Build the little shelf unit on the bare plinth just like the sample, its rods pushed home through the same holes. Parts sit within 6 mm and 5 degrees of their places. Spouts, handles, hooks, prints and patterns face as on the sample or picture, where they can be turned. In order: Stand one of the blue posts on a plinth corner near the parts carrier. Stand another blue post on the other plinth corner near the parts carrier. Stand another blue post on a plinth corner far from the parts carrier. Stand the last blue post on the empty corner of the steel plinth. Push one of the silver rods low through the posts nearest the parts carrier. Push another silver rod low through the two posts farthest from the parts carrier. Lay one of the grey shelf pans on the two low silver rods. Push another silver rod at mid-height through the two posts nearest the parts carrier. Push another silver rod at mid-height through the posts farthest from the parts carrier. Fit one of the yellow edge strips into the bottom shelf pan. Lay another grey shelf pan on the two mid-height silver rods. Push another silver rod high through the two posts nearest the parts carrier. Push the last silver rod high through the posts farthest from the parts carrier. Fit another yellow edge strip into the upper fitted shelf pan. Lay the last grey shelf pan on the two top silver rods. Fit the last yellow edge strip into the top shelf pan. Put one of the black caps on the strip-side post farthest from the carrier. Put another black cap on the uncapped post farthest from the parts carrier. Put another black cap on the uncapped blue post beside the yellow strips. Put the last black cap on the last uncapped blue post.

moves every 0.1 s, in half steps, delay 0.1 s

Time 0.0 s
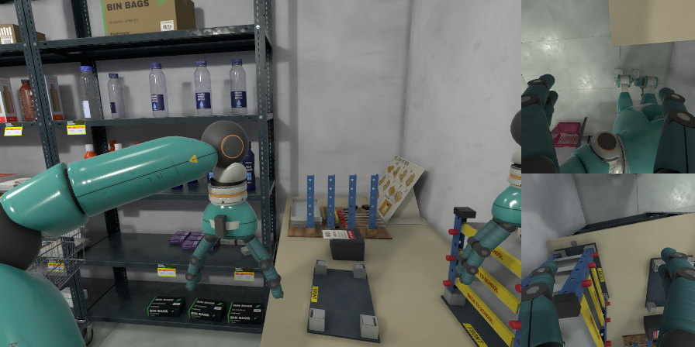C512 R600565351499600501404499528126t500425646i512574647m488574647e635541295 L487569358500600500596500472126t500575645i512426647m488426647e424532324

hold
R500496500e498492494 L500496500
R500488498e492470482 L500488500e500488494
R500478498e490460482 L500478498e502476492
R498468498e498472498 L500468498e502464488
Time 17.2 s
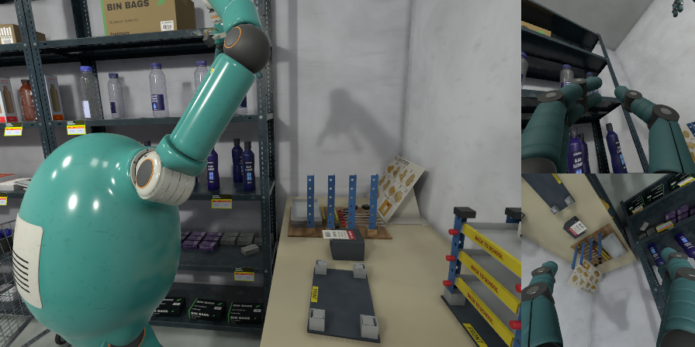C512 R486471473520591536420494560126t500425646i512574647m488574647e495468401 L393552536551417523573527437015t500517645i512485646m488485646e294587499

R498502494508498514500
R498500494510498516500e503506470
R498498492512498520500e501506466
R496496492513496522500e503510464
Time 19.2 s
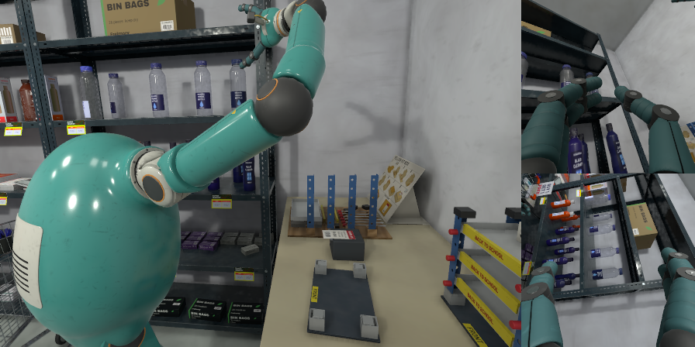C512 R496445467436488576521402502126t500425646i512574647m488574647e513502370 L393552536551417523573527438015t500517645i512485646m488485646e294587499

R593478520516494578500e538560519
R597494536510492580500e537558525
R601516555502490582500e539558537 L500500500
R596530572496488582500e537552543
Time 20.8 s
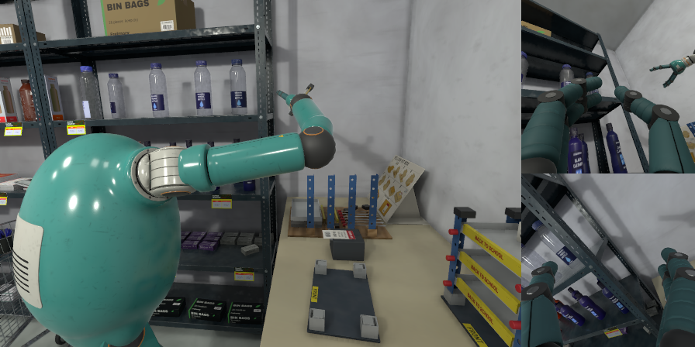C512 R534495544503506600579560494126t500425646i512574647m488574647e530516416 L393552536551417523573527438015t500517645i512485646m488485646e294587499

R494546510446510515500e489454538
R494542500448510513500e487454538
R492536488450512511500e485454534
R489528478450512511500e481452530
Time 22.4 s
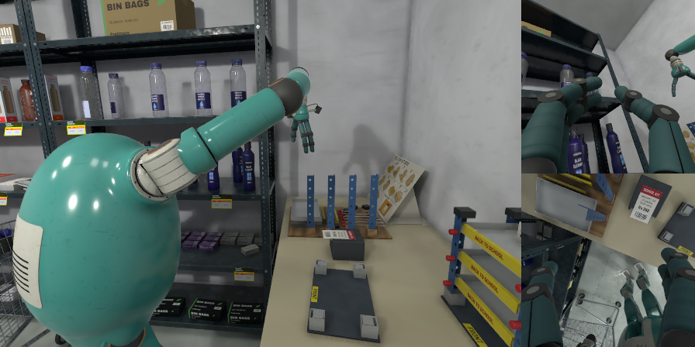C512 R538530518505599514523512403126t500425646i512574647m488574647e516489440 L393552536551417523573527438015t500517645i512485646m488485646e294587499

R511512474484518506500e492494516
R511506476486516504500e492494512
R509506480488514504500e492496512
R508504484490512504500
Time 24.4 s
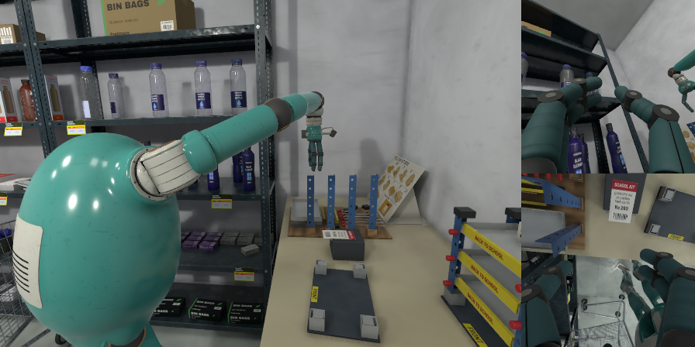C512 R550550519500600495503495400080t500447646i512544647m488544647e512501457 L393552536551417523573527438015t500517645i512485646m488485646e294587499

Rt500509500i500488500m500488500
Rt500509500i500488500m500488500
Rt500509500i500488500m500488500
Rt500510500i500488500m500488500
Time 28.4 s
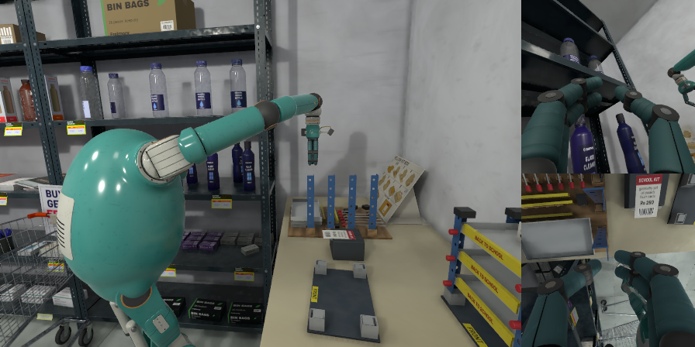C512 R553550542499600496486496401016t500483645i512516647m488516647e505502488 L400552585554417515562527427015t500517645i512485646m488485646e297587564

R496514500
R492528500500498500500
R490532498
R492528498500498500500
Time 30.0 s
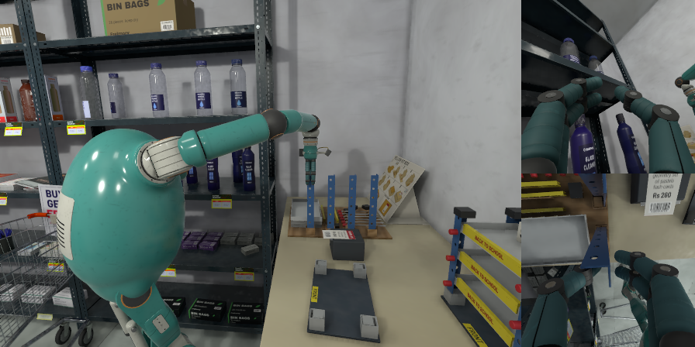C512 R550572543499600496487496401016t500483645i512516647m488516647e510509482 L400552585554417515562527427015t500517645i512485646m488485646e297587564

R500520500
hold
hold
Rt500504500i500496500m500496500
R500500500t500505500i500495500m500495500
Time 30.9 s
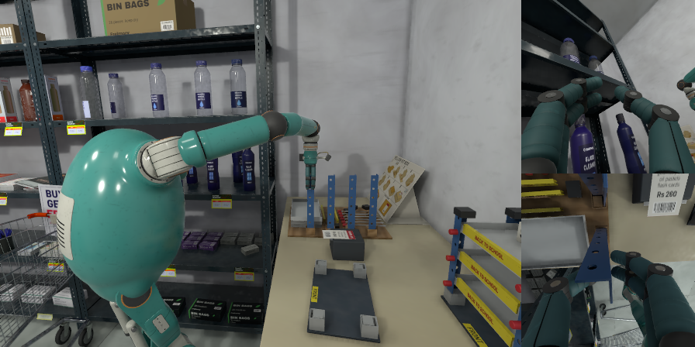C512 R550576543499600496487496401003t500490646i512510647m488510647e511510482 L400552585554417515562527427015t500517645i512485646m488485646e297587564

Rt500505500i500494500m500494500
Rt500505498i500496498m500496498
Rt500515492i500489494m500489494
Rt500524485i500482490m500482490
Rt500525484i500480489m500481489
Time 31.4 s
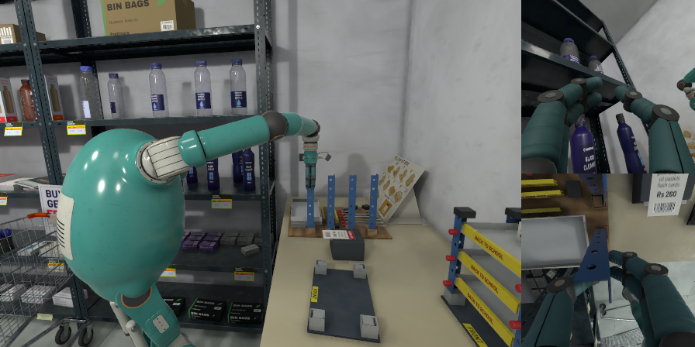C512 R550576543499600496487496401000t500493645i512507646m488507646e511510482 L400552585554417515562527427015t500517645i512485646m488485646e297587564

R500496500i500480489m500480489
R498484500
R498470502
R500458500
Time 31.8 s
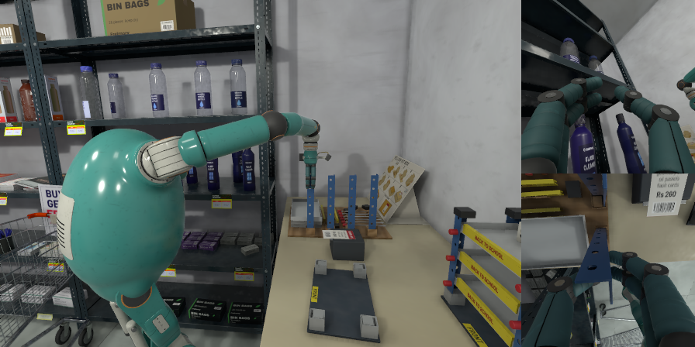C512 R550574543499600496487496401000t500494645i512507646m488507646e510509482 L400552585554417515562527427015t500517645i512485646m488485646e297587564

R500454500
R500456500
R500466500
R500482500
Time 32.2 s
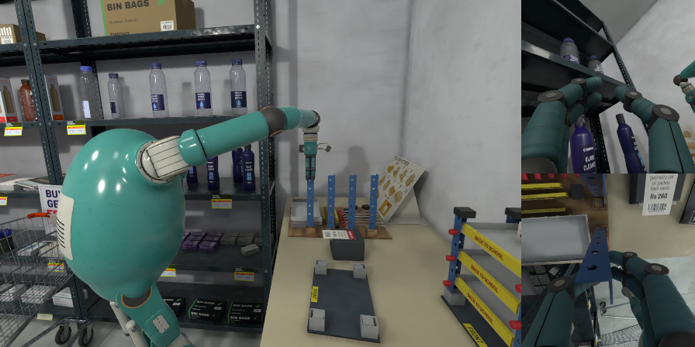C512 R550565543499600496487496401000t500494645i512507646m488507646e509506482 L400552585554417515562527427015t500517645i512485646m488485646e297587564

hold
hold
R498490484500492500500
R493478464500482500500
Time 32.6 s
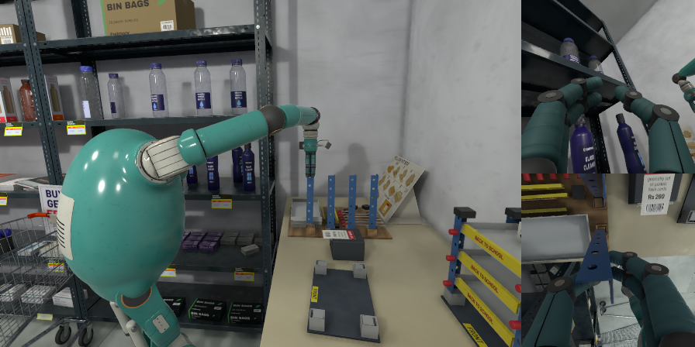C512 R550563543499600496487496401000t500494645i512507646m488507646e509505482 L400552585554417515562527427015t500517645i512485646m488485646e297587564

R490464438500470500500
R488458420500460500500
R486452408500456500500e501460396
R486448406500454500500
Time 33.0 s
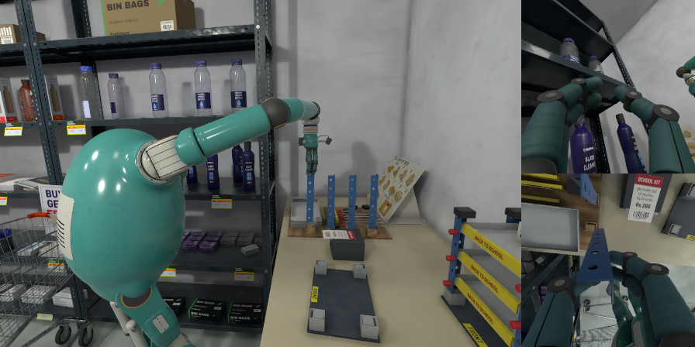C512 R549557531500600496508496400000t500494645i512507646m488507646e511500468 L400552585554417515562527427015t500517645i512485646m488485646e297587564

R486448406500454500500
R486448404500454500500
R496458402498452500500
R507472400498448500500
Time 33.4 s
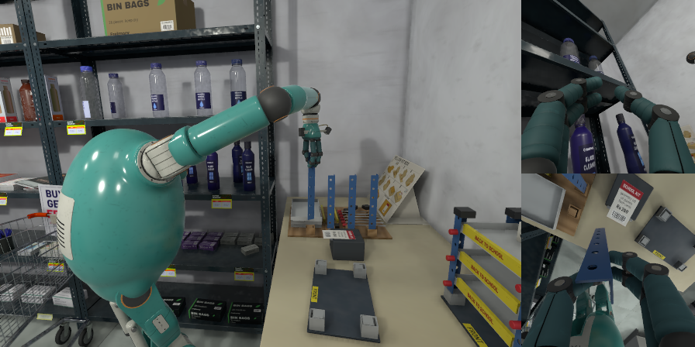C512 R546544507502600497546496411000t500494645i512507646m488507646e509494441 L400552585554417515562527427015t500517645i512485646m488485646e297587564

R524492401500446500500
R540512405500446500500
R554528411500448500500e491518450
R560538418498452500500e493516466
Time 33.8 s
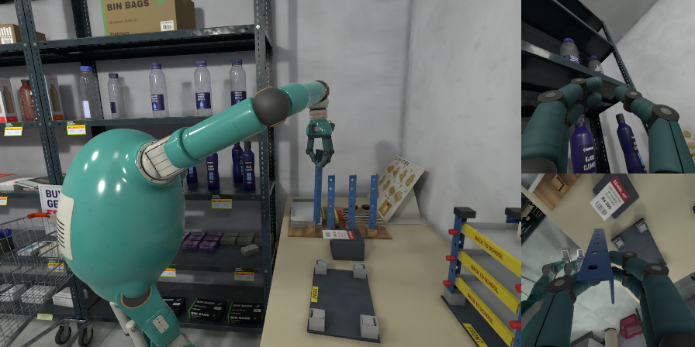C512 R553544486504600498577496436000t500494645i512507646m488507646e507497426 L400552584554417515562527427015t500517645i512485646m488485646e297587564

R562542420498452500500e493516472
R558542425500454500500
R552546435500460498500
R543552447500468498500
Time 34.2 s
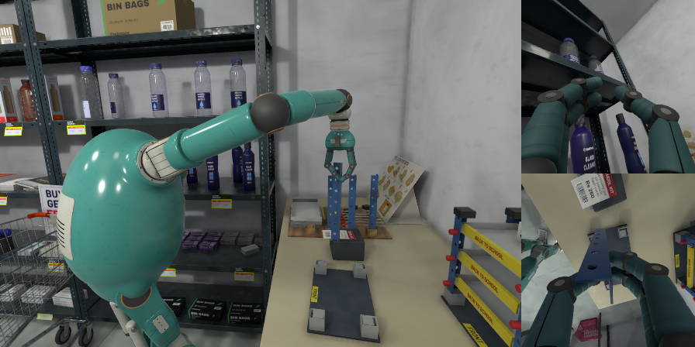C512 R566553470504600498594496465000t500494645i512507646m488507646e507501421 L400552585554417515562527427015t500517645i512485646m488485646e297587564

R527548469500480500500
R514538488
R504520500
R500506500500500498500
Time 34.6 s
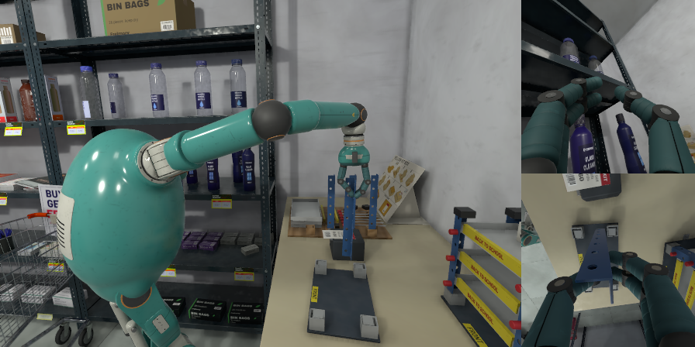C512 R571563464504600499597496477000t500494645i512507646m488507646e507504421 L400552585554417515562527427015t500517645i512485646m488485646e297587564

hold
hold
R512500498
R526502491
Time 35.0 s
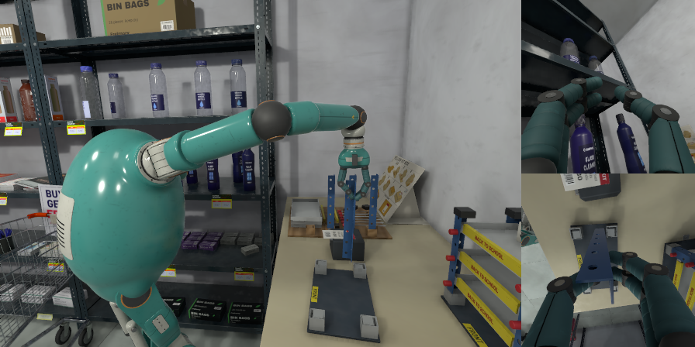C512 R571564464505600499597495477000t500494645i512507646m488507646e508504421 L400552584554417515562527427015t500517645i512485646m488485646e297587564

R536504489
R536504487500500498500
R526506491
R516508494
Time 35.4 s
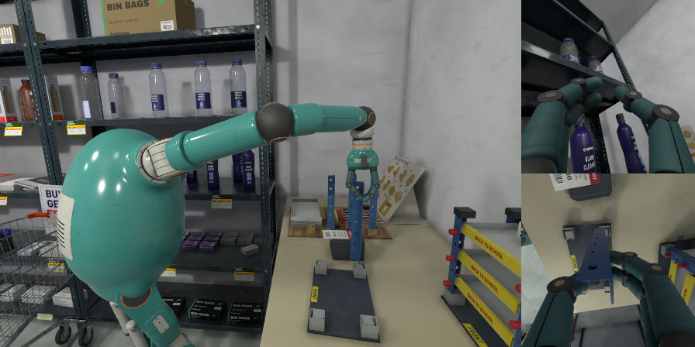C512 R579565462505600499597495477000t500494645i512507646m488507646e510506426 L400552585554417515562527427015t500517645i512485646m488485646e297587564

R508510498
R502508500
R500508500
R500510500
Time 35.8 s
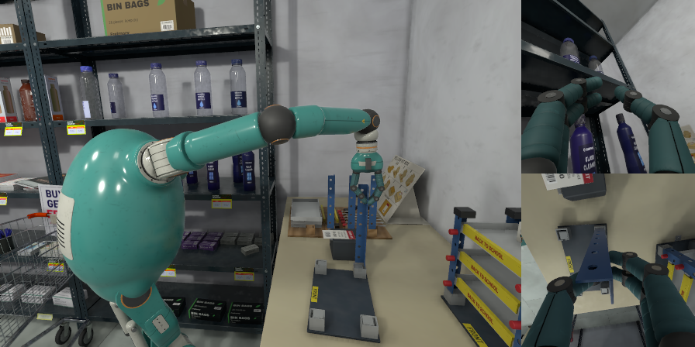C512 R580567461505600499597494477000t500494645i512507646m488507646e511507427 L400552585554417515562527427015t500517645i512485646m488485646e297587564

R498512500
R498510500
R500506500
hold
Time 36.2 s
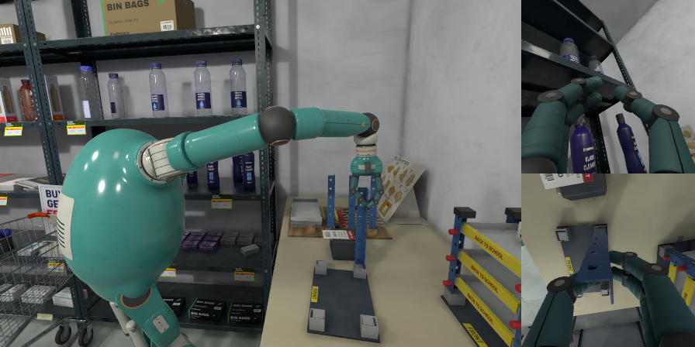C512 R580570461505600499597494477000t500494645i512507646m488507646e511508426 L400552585554417515562527427015t500517645i512485646m488485646e297587564

hold
hold
R500508500
R500516500
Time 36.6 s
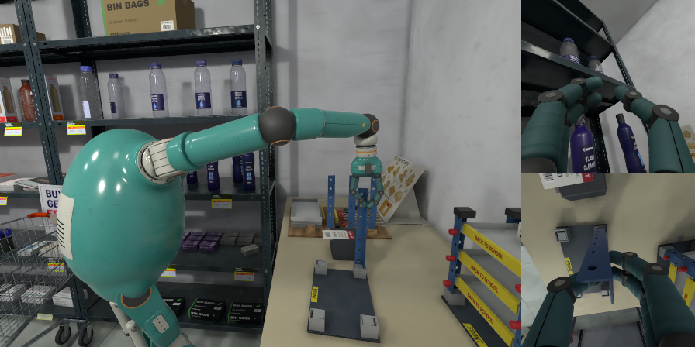C512 R580570461506600499597494477000t500494645i512507646m488507646e511508426 L400552585554417515562527427015t500517645i512485646m488485646e297587564

R500520500
R500520500
R498520500
R498516500
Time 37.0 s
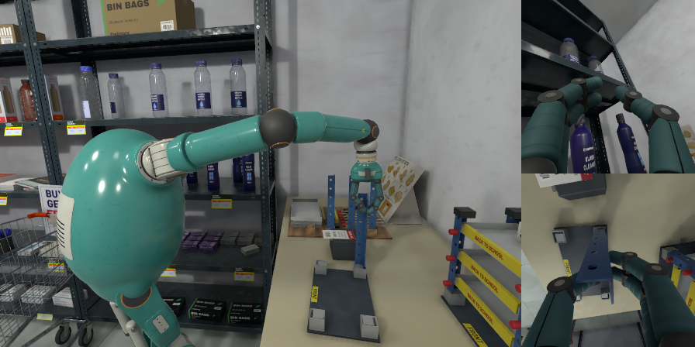C512 R580575461505600499597495477000t500494645i512507646m488507646e511509426 L400552585554417515562527427015t500517645i512485646m488485646e297587564

R500510498
hold
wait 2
Rt500512494i500489496m500489496
Rt500499500i500499500m500499500
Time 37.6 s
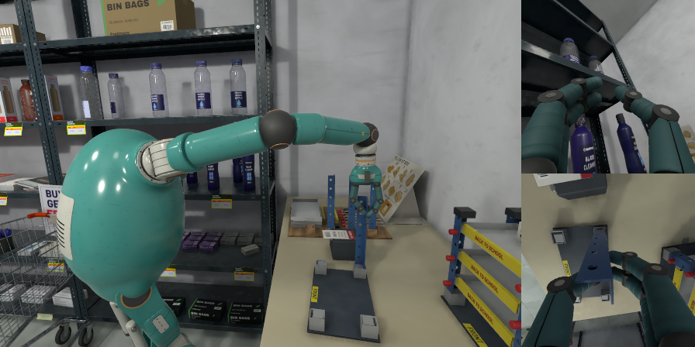C512 R580576461505600499597494477000t500493645i512507646m488507646e511510426 L400552585554417515562527427015t500517645i512485646m488485646e297587564

Rt500499500i500501500m500501500
Rt500498500i500503500m500503500
Rt500497500i500504500m500504500
Rt500493500i500507500m500507500
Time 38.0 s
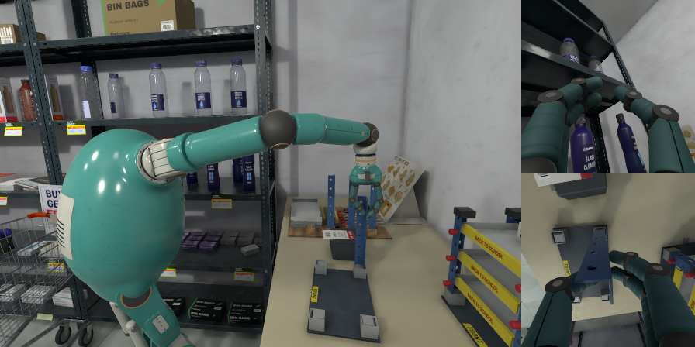C512 R580576461505600499597495477002t500490645i512510646m488509646e511510426 L400552585554417515562527427015t500517645i512485646m488485646e297587564

Rt500492500
Rt500494500i500505500m500505500
hold
hold
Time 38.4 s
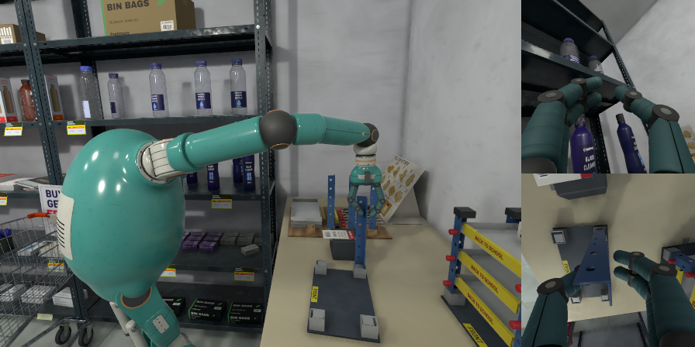C512 R580576461505600499597495477015t500483645i512515647m488515646e511510426 L400552585554417515562527427015t500517645i512485646m488485646e297587564

hold
hold
hold
hold
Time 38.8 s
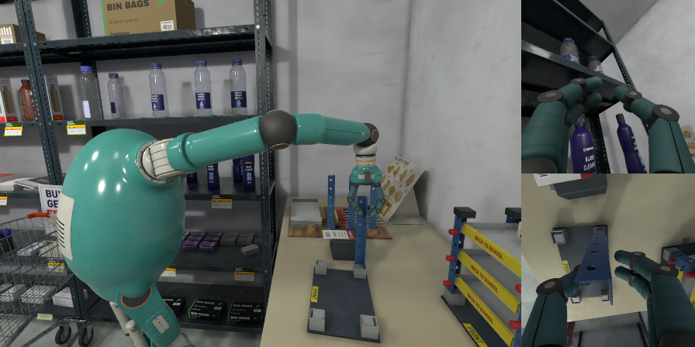C512 R580576461505600499597495477016t500483645i512516647m488516646e511510426 L400552585554417515562527427015t500517645i512485646m488485646e297587564

R500492500
R500476500
R500460500
R500448500e498482506
R500440502e496478508
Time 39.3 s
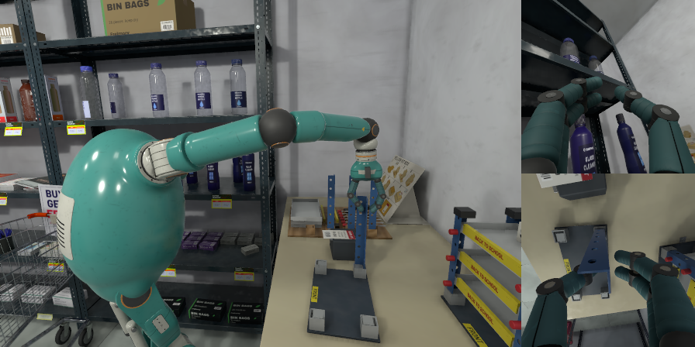C512 R580570461506600499597494477016t500483645i512516647m488516646e511507426 L400552585554417515562527427015t500517645i512485646m488485646e297587564

R498438506500502500500e500478512
R497450526500520502500
R494472560500546502500
R490486586500566500500
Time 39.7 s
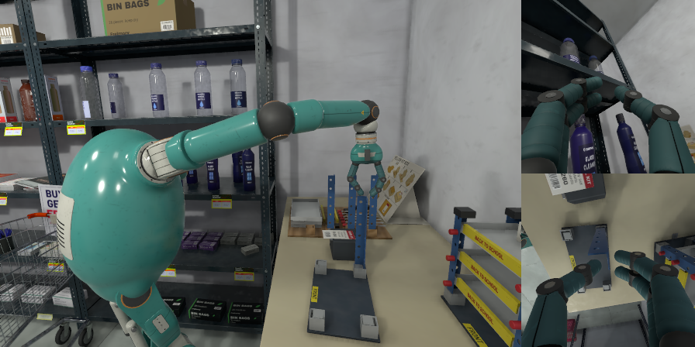C512 R579559465505600499594495467016t500483645i512516647m488516646e511504431 L400552584554417515562527427015t500517645i512485646m488485646e297587564

R486494598500576500500
R486498598500578502500
R486498598500578502500
R486498598500578500500e508496584
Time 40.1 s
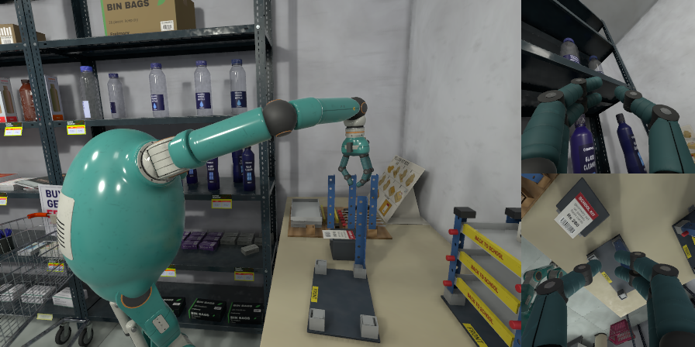C512 R576557486503600496562496422016t500483645i512516647m488516646e514503446 L400552585554417515562527427015t500517645i512485646m488485646e297587564

R488498598500578500500e500496588
R488498596500576500500
R488500588500570500500
R490498574500560500500
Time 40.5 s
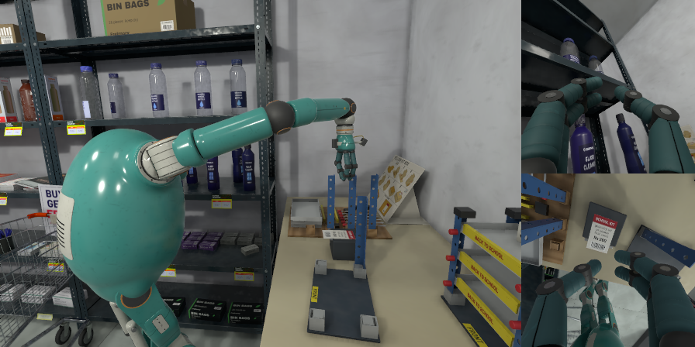C512 R573557507500600495510495401016t500483645i512516647m488516646e513504466 L400552585554417515562527427015t500517645i512485646m488485646e297587564

R493500550500542500500
R497500528500524500500
R498500510
hold
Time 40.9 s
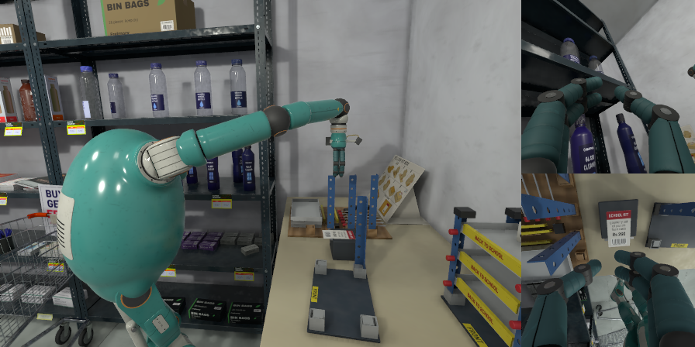C512 R571557517499600495483495402016t500483645i512516647m488516646e512506475 L400552585554417515562527427015t500517645i512485646m488485646e297587564

hold
hold
B501498502
B503493507
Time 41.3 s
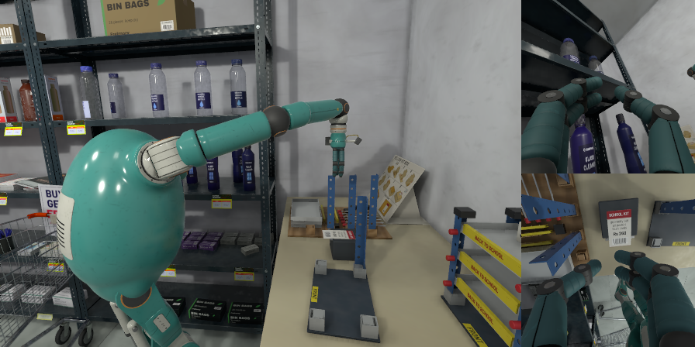C512 R571557517499600495483495402016t500483645i512516647m488516646e512506475 L400552585554417515562527427015t500517645i512485646m488485646e297587564

B506485513
B509478520
B511473525
B513469529
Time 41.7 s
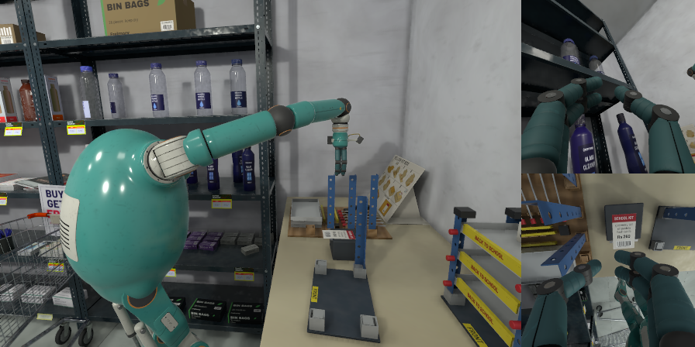C512 R577557522499600495488495401016t500483645i512516647m488516646e521506478 L403552582553417517565527430015t500517645i512485646m488485646e301587555

B514468530
B513469530
B512472527
B510476522
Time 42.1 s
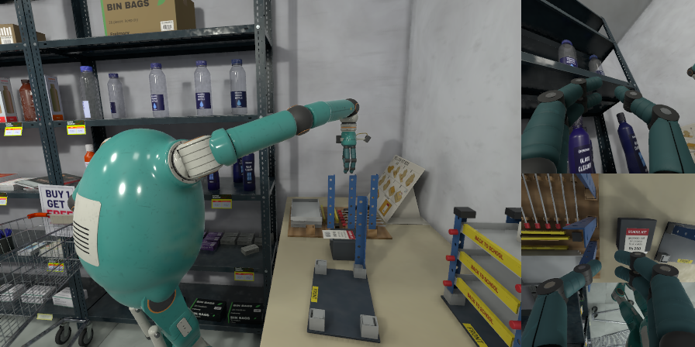C512 R587557532499600495497495400016t500483645i512516647m488516646e535506484 L409552577552417522571527436015t500517645i512485646m488485646e309587541

B507482516
R498498502 B504490510
hold
hold
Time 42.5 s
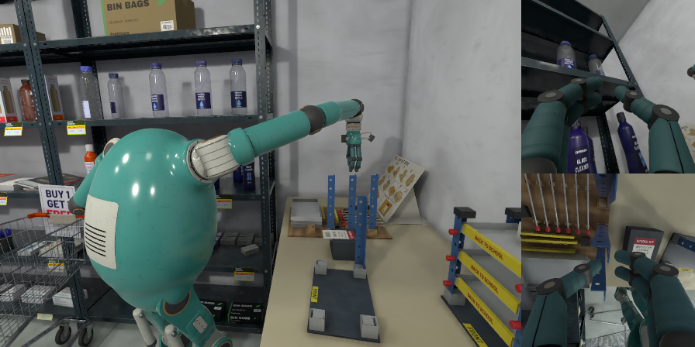C512 R592557538499600495501495400016t500483645i512516647m488516646e541506487 L412552574551417524574528439015t500517645i512485646m488485646e313587536

hold
hold
hold
hold
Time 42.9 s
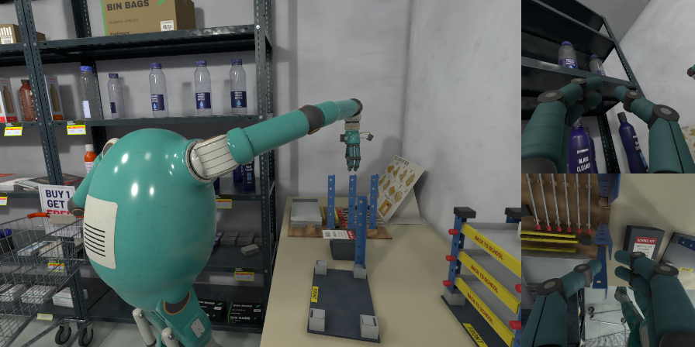C512 R591557538500600495501495400016t500483645i512516647m488516646e540506487 L411552574551417524574527439015t500517645i512485646m488485646e313587536

hold
R500500498500508500500
R502502494500516500500
R504502492500518500500
